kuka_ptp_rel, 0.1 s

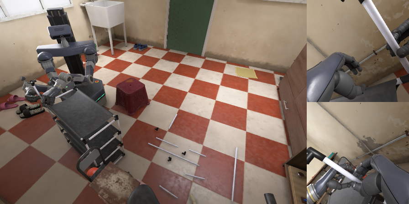R joints -12 43 43 102 42 -75 39, 605 -203 641, 49 87 -1, 87 -49 5, 7, tips 15 35 124, 23 57 124, 6 56 125, -10 43 56, -22 42 51. L joints -16 78 -15 47 33 -59 -14, 701 -138 617, 35 -33 -88, -64 60 -48, 32, tips 15 -23 124, 24 -70 125, 6 -70 125, -10 -40 66, -21 -39 59. Torso joints 26. Base. Camera 1729 304 1392, -70 26 -67, 34 94 1

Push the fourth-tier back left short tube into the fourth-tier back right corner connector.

R: PTP_REL {A1 -0.07, A2 -0.12, A3 0.07, A4 0.02, A5 0.21, A6 0.16, A7 -0.12}
R: GRIP(0.0)
R: SET_thumb({thumb_x 0.8, thumb_y 1.4, thumb_z -0.6})
L: GRIP(32.4)
